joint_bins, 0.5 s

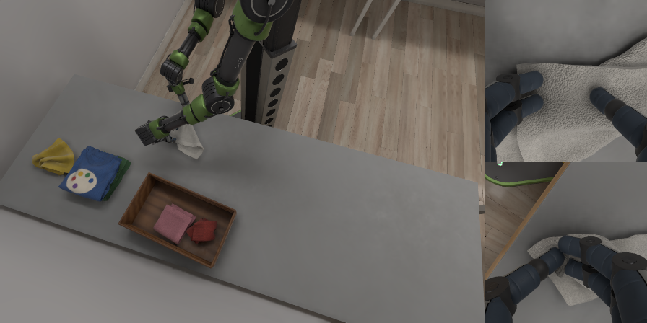R joints -31 -19 100 -17 -92 -56, 290 -85 828, 1 34 -94, 2 94 34, 0, tips 0 -10 145, 12 2 145, -12 3 145. L joints -17 14 55 42 -100 53, 410 22 806, -16 -13 -98, -74 -64 20, 41, tips 0 30 146, 12 -28 146, -12 -28 146. Torso joints 779. Base. Camera 379 646 1835, -18 -29 -94, -86 50 1

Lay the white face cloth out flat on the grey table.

132 132 125 127 128 124 0 128 128 128 128 128 128 128 128 128 128 139 112 127 132 124 88 128 128 128 128 127 128 128 127 128 128 128 128 128
